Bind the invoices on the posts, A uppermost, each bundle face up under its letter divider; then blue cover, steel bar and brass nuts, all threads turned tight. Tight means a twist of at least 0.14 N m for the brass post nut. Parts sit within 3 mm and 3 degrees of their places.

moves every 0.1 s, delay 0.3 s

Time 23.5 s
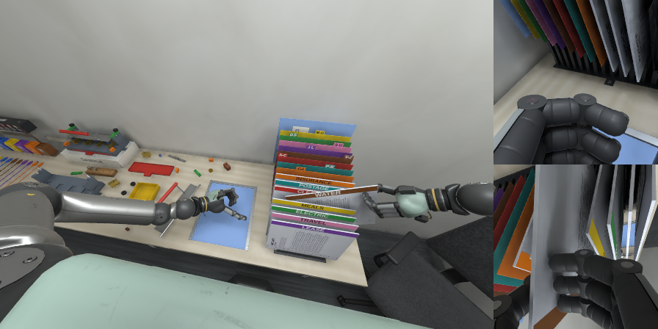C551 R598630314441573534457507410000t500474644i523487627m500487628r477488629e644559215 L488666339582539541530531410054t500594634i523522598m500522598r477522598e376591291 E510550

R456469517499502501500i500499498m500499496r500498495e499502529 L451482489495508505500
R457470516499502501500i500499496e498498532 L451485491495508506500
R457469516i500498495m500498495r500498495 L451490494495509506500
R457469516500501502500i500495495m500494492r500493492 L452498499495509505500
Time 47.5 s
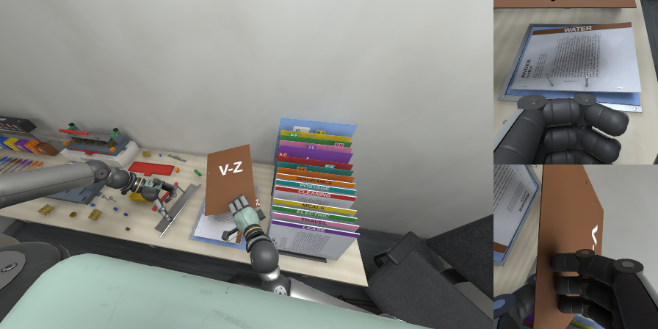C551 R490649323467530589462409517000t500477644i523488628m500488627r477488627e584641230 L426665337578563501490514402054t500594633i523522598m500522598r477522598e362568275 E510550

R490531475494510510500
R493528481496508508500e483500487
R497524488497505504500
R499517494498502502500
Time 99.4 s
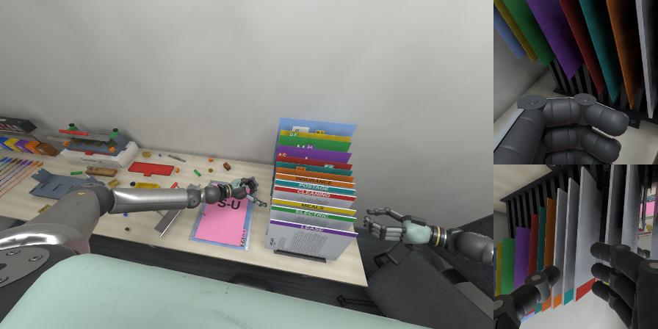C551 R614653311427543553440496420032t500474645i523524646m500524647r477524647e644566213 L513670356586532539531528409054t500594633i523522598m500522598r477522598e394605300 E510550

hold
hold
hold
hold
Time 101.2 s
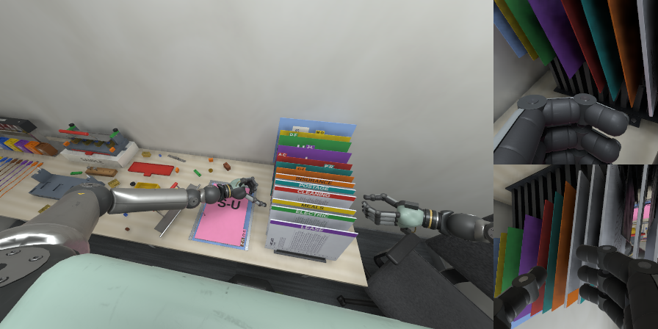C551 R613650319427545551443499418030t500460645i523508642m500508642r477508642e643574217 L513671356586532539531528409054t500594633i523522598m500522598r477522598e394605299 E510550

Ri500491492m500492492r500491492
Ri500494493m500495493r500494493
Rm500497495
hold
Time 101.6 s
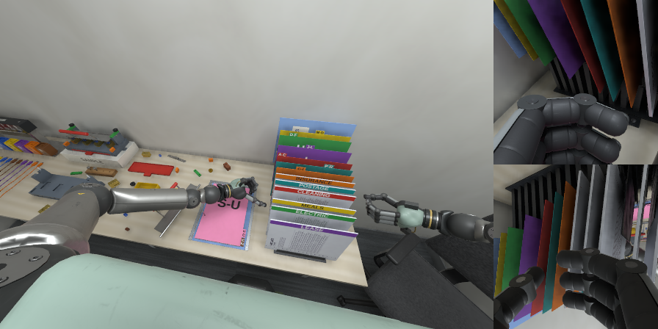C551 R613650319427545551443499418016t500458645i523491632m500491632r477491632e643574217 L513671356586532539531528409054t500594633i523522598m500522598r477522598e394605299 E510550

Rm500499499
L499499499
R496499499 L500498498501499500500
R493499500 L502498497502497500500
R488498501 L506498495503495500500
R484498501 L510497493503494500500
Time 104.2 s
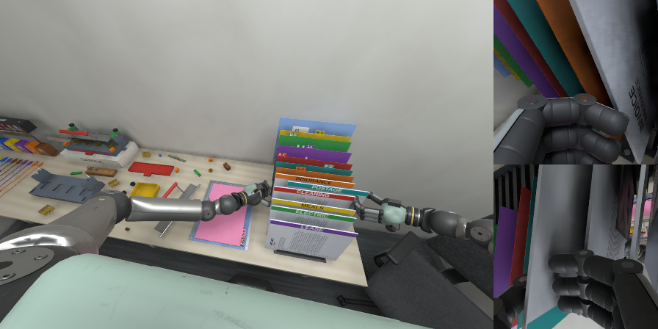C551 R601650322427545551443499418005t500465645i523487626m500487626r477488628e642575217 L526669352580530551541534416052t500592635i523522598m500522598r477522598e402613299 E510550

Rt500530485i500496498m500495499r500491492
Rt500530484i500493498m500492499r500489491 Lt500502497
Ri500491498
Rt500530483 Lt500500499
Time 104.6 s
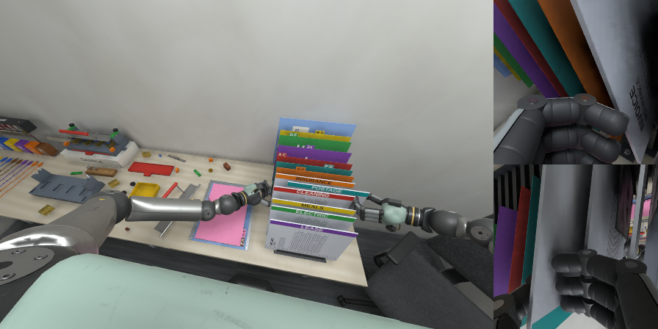C551 R601650321426545550443499418000t500476644i523490627m500490627r477491628e642575217 L526669352580530551541534416054t500594633i523522598m500522598r477522598e402613299 E510550

Lt500499501
Lt500497503
Lt500495505
R499498500 Lt500493507
R499494501500501498500 L494499501t500492506
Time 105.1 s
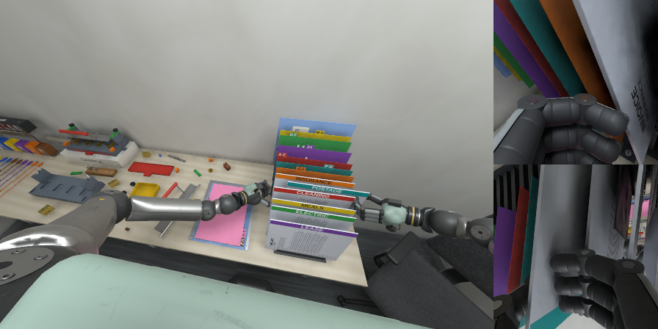C551 R601650321426545550444499417000t500475644i523488627m500488626r477489627e642575217 L526669352580530551541534416054t500593633i523522598m500522598r477522598e402613299 E510550

R500488503500500496500 L486499502t500494504
R500480504499498492500 L475500504t500502498
R499472505498497489500 L466499504t500507495e479487496
R500468505497496487500 L460497502499501501500t500508494e474481495
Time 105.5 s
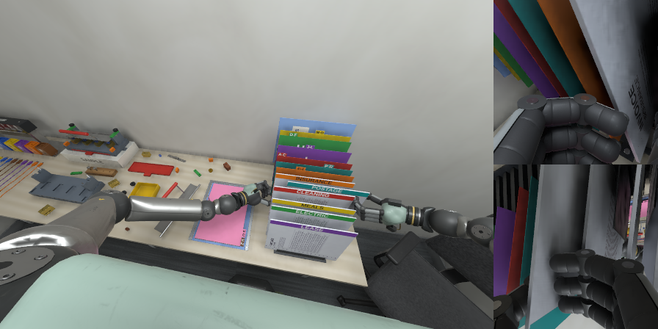C551 R601650321426546549444499417000t500475644i523488627m500488626r477489627e642575217 L525669352580530551541534416049t500588638i523522598m500522598r477522598e402613299 E510550

R500467505497495486500 L457495498498503501500e470477492
R500465506497495486500 L455491491498504502500e467472490
R498466506496496487500 L455489485497506504500t500502498
R491466508497497490500 L455488483496507505500
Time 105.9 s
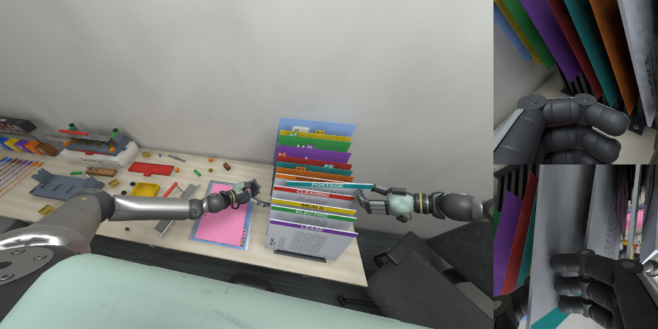C551 R601640323431559543449503414000t500475644i523488627m500488627r477489627e644570219 L512669353580531551540534415051t500591636i523522598m500522598r477522598e392607296 E510550

R481467510498497493500 L454487482496507504500
R469468513498499496500 L453487481496507504500
R460469515e496503530 L454487481496507505500
R457470516499501501500e496495529 L455487482496507505500
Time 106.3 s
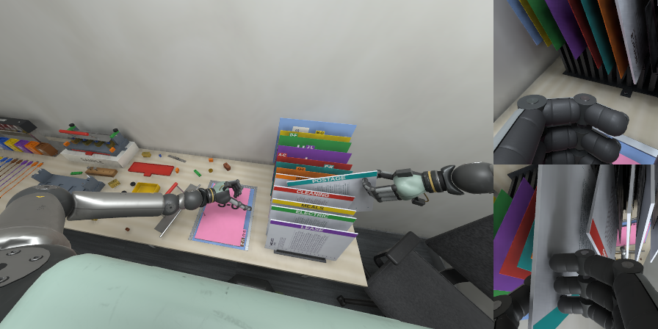C551 R600626326441573534456507410000t500474644i523487627m500488627r477488627e643571226 L493665348582538543532532411054t500593634i523522598m500522598r477522598e377594291 E510550

R457470515499501502500e496489531 L455487482496508504500
R456470515499501502500e494488532 L454487482496508504500
R457470515e493484533 L455488482496507505500
R458470516500501502500e491483533 L456493487496507505500
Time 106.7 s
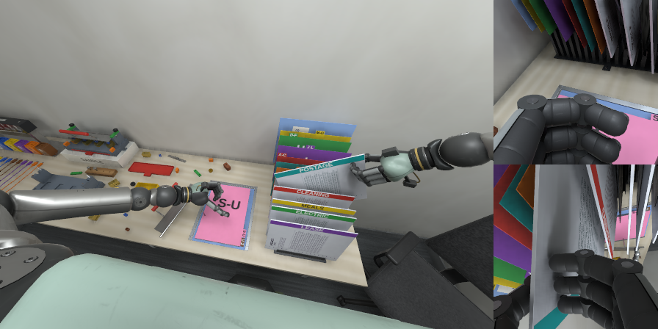C551 R585613332444576531457505410000t500474644i523487627m500488627r477488627e642573239 L473660339583546532520528406054t500594633i523522598m500522598r477522598e365578280 E510550

R459470516499502502500e489480535 L456500493495508505500
R459471516499502502500e486482534 L457509501495508505500
R458471515500501502500i500499497m500498496r500498499e484481534 L457516508496507505500
R459472514499501502500i500498495r500497499e481478533 L460518511496507504500e505507515
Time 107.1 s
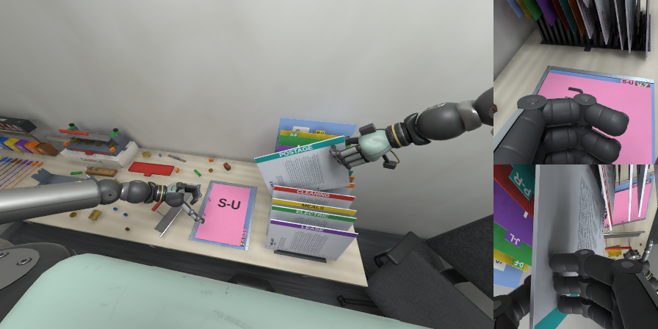C551 R566600340443576530456503410000t500474644i523487627m500488628r477488627e639566254 L453655332582554520508524403054t500594633i523522598m500522598r477522598e359566269 E510550

R460473513498501502500m500497494r500496498e480482533 L463518510497507504500
R465480506496503504500i500493492m500493491r500492496e481492526 L473514507498505504500
R471486499494505506500i500490492m500489489r500490495 L484507504498503503500
R480498490491508508500i500490494m500489490 L493503500
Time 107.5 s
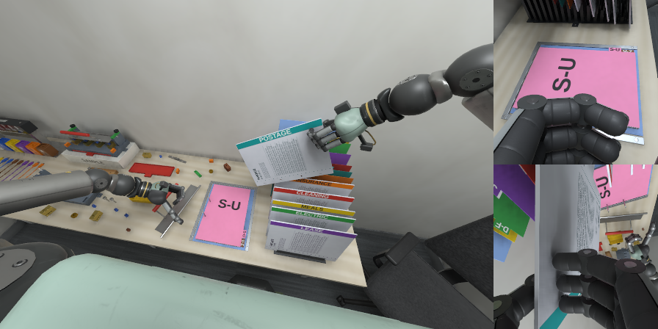C551 R548589347442576530454500411000t500476643i523490628m500491629r477490628e632557269 L434662334580560507496517402055t500594633i523522598m500522598r477522598e360567271 E510550

R485505484489510510500
R488509482488510511500
R487510482488510511500
R486510482488510510500
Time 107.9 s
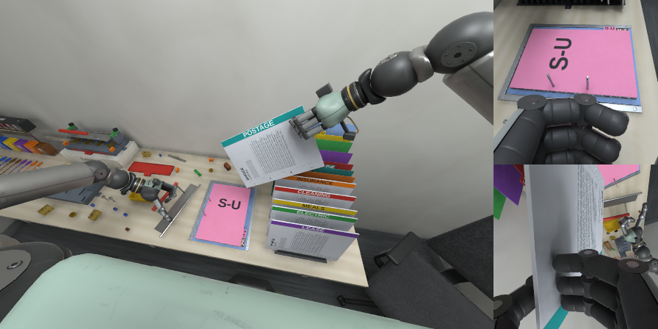C551 R534582347439574527448488415000t500477643i523490626m500490627r477491629e627554277 L426665336578563501490514401055t500594633i523522598m500522598r477522598e362568274 E510550

R486509482487510510500
R486510482487510510500
R486510482488511511500 L501499499
R486513483489511511500
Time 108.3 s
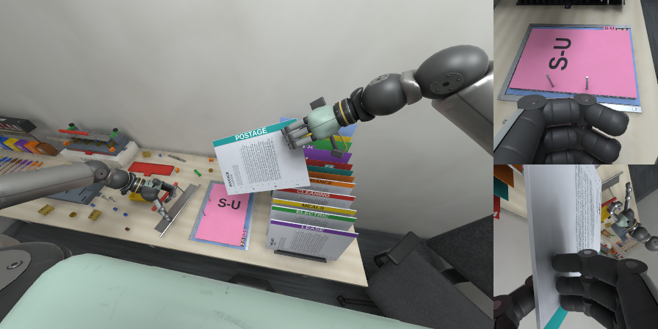C551 R528587340432569524439465429000t500476643i523490626m500490626r477491630e628562275 L425665337578563501490514401055t500594633i523522598m500522598r477522598e361568275 E510550

R484516486491511512500
R481522490494512513500
R478528492496513513500
R476530493497513513500
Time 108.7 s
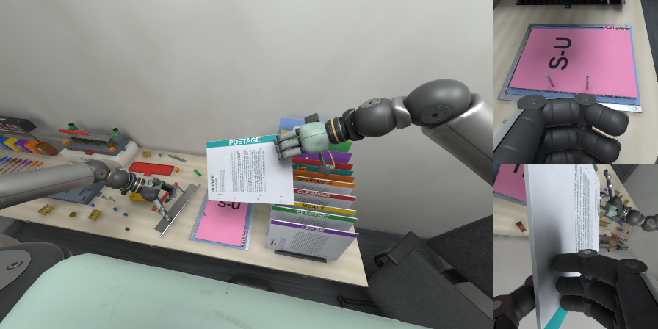C551 R521592333426563524436444448000t500476643i523490626m500490626r477491630e630570271 L426666337578563501490514401055t500594633i523522598m500522598r477522598e361568275 E510550

R476530494498514514500
R476531495499514514500
R475532494499514514500
R475531494498514514500
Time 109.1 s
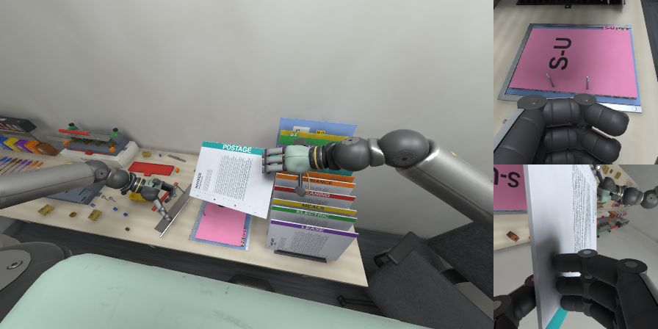C551 R511604331421550534440428465000t500476643i523490626m500490626r477490630e629584266 L426666337578563501490514401055t500594633i523522598m500522598r477522598e361568275 E510550

R475531494498514514500
R475532495499514513500
R475533495499514513500
R477533492499515513500
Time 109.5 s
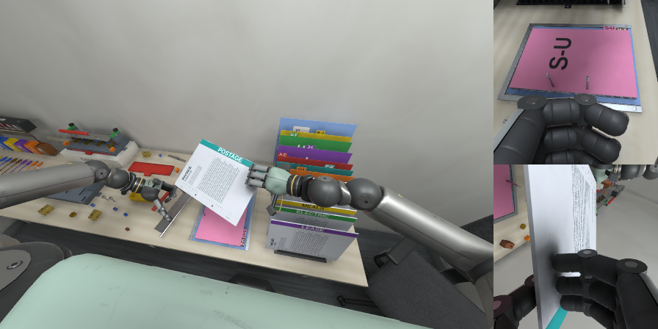C551 R500618329421536550449416479000t500476643i523489626m500490626r477490630e624604258 L426665337578563501490514401055t500594633i523522598m500522598r477522598e361569275 E510550

R481533490499516512500
R487534485499517510500
R494535480498517509500
R499535476498518507500
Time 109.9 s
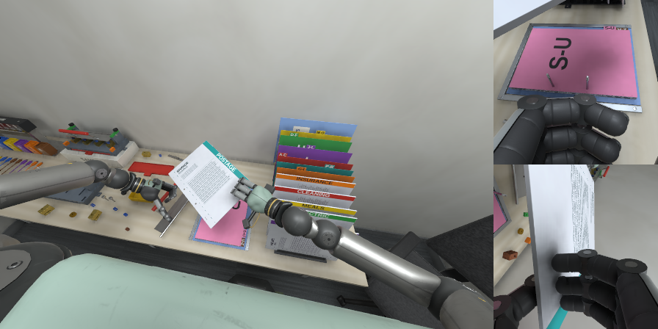C551 R489632328428523565463407492000t500476643i523490626m500490626r477490630e610625245 L426666337578563501490514401055t500594633i523522598m500522598r477522598e362568275 E510550

R500535475498518506500
R500536475498518507500
R500535476498518507500e461509466
R500534477498517506500
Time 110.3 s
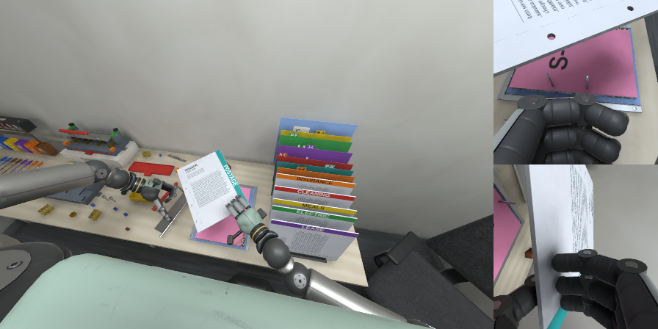C551 R486648321444518581475403504000t500476643i523490626m500490626r477490630e594637225 L426666337578563501490514401055t500594633i523522598m500522598r477522598e362569275 E510550

R500532480498516505500
R501530484498512504500
R501524489499507503500
R501516494500504502500
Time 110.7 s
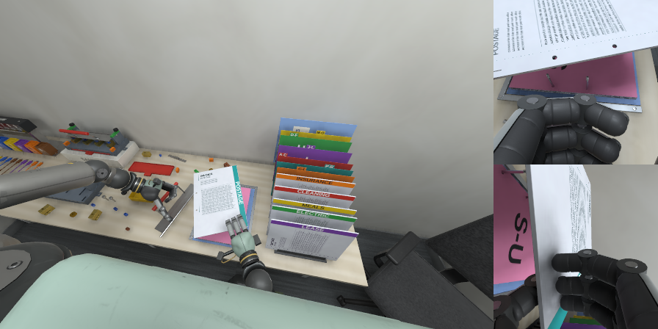C551 R487664311466518592486402514000t500475643i523490627m500490627r477490630e577642210 L426666337578563501490514401055t500594633i523522598m500522598r477522598e362569276 E510550

R501509498
hold
hold
R500499499
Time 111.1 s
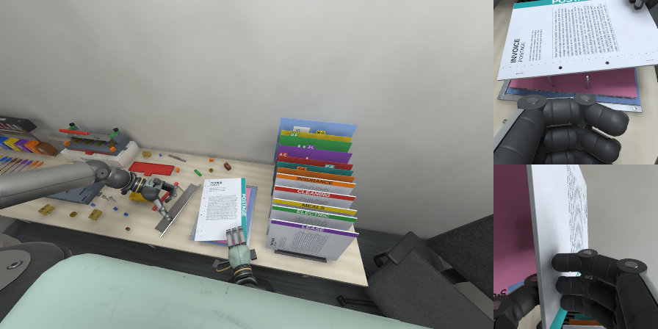C551 R487675307477519596493402518000t500475643i523490627m500490627r477490630e567642203 L426666337578563501490514401055t500594633i523522598m500522598r477522598e362569276 E510550

hold
hold
hold
hold
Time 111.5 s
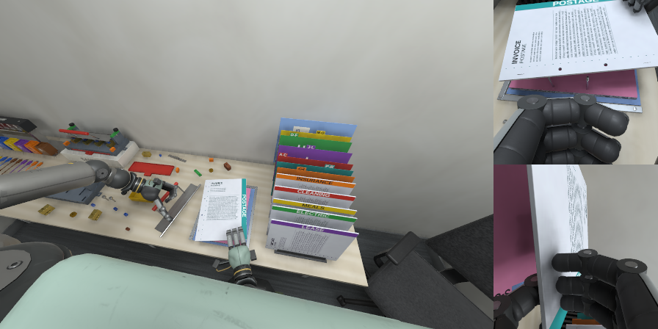C551 R487677307478519596493402518000t500475643i523490627m500490627r477490630e567642203 L426666337578563501490514401055t500594633i523522598m500522598r477522598e362569276 E510550

hold
R503499499 L502499498
hold
hold
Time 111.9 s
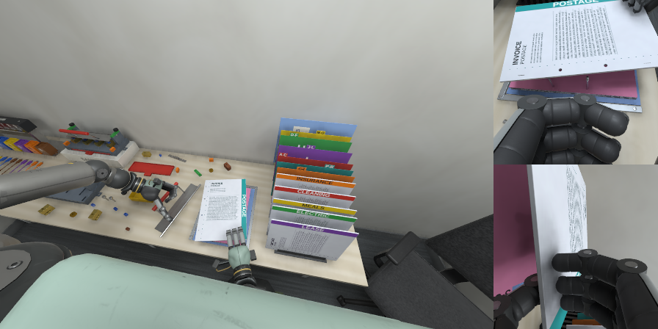C551 R487677307478519596493402518000t500475643i523490627m500490627r477490630e567642203 L426666337578563501490514401055t500594633i523522598m500522598r477522598e362569276 E510550

R501498499
hold
hold
R501499499501502500500
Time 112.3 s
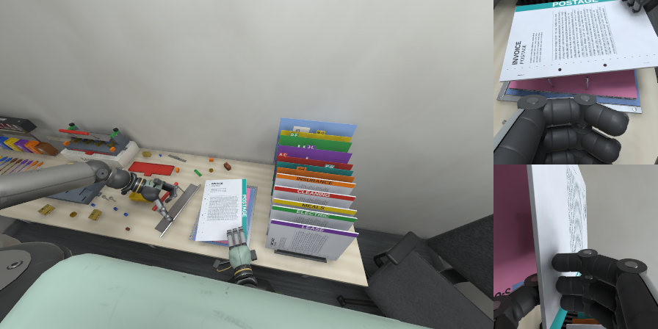C551 R488677307477519596493402518000t500475643i523490627m500490627r477490630e567642203 L426666337578563501490514401055t500594633i523522598m500522598r477522598e362569276 E510550

R501499500500505500500
R500499500499508500500
R500499500498511500500
R499499500498510501500
R500499500499507501500
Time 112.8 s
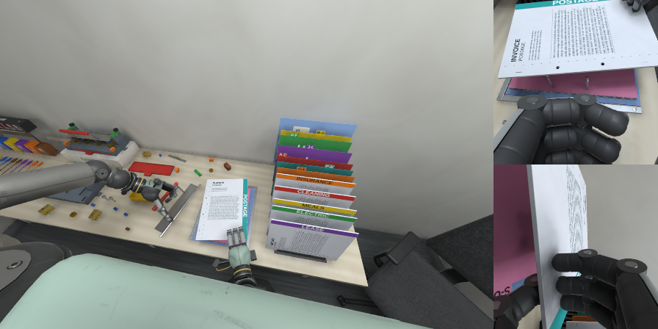C551 R488677307481520596493402519000t500475643i523490627m500490627r477490630e565642203 L426666337578563501490514401055t500594633i523522598m500522598r477522598e362569275 E510550

R501499500500504500500
hold
hold
hold
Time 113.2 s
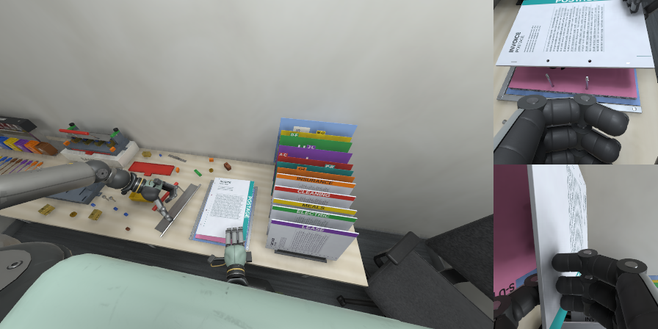C551 R488677307494523597496403523000t500475643i523490627m500490627r477490630e555642201 L427666337578563501490514401055t500594633i523522598m500522598r477522598e362569276 E510550

hold
R498499499
R495500500
R491501500
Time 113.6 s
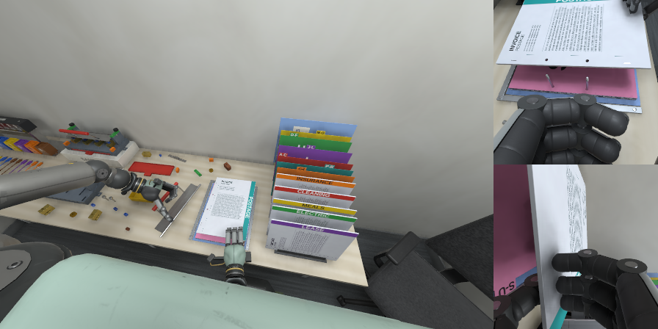C551 R488677308496523597496403523000t500475643i523490627m500490627r477490630e553642201 L426666337578563501490514401055t500594633i523522598m500522598r477522598e362569276 E510550

R488502500
R489503500
R493501500
R498500500
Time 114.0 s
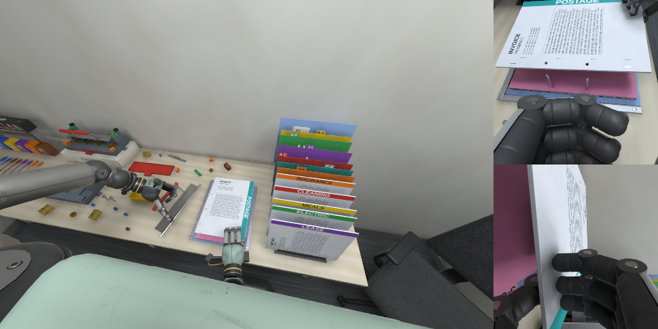C551 R486677308496523597496403523000t500475643i523490627m500490627r477490630e551642201 L426666337578563501490514401055t500594633i523522598m500522598r477522598e362569276 E510550

hold
hold
hold
hold
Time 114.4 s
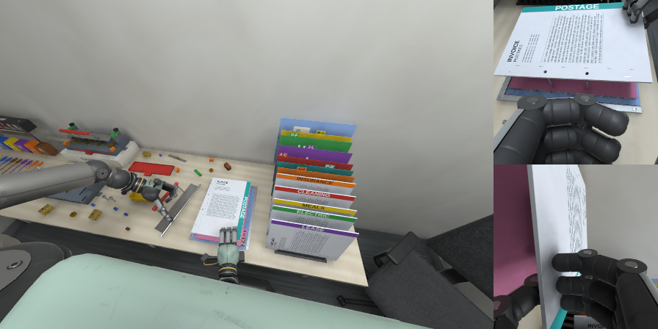C551 R482679308496523597496403523000t500475643i523490627m500490627r477490630e547641202 L427666337578563501490514401055t500594633i523522598m500522598r477522598e362569276 E510550

hold
R501501498
R501503498
R501505499
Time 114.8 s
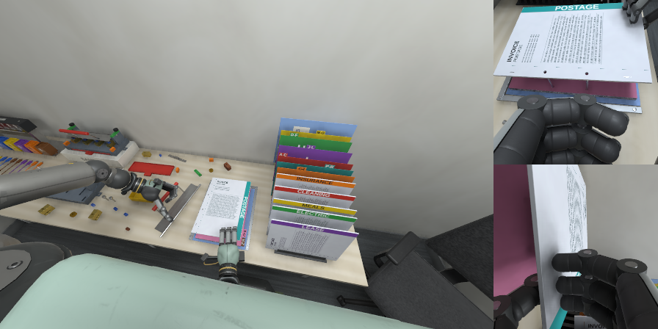C551 R482679308495523597496403523000t500475643i523490627m500490627r477490630e547641202 L427666337578563501490514401055t500594633i523522598m500522598r477522598e362569276 E510550

R500506499
R500507499
R501507499501499500500e501501505
R502505499e502501505
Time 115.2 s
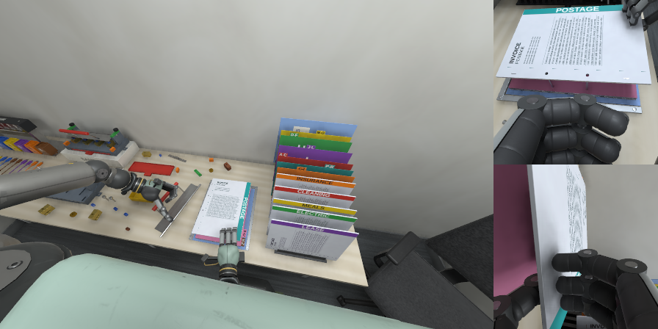C551 R482680308495523597496403523000t500475643i523490627m500490627r477490630e547641202 L427666337578563501490514401055t500594633i523522598m500522598r477522598e362569276 E510550

Re500500503
hold
R500499499
hold
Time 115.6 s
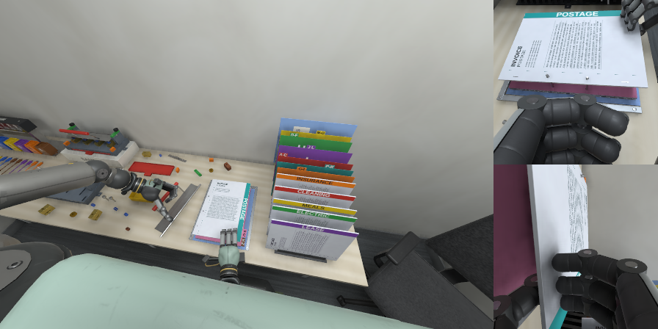C551 R482684308495523597496403523000t500475643i523490627m500490627r477490630e547642204 L427666337578563501490514401055t500594633i523522598m500522598r477522598e362569276 E510550

hold
hold
R501502499
R501506499
R501511499500500501500
